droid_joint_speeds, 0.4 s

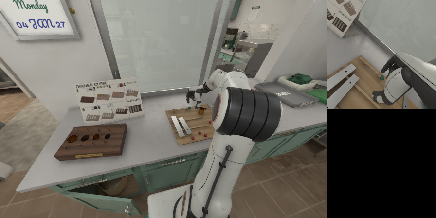R joints 32 13 96 19 57 -77, 626 -219 1060, 0 2 -100, 98 21 0, 49, tips 21 18 176, 21 114 178, 9 62 105, -14 57 94, -31 55 85. Torso joints 486. Base. Camera 25 137 1563, 75 -17 -64, -21 -98 0

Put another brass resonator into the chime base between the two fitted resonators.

[0.27, 0.48, -0.55, -0.01, 0.23, -0.29, 0.64, 0.000, 0.000, 0.000, 0.000, 0.000, 0.000, 0.000, 0.000, 0.000, 0.000, 0.000, 0.000, 0.000, 0.000, 0.000, 0.000, 0.000, 0.000, 0.000]
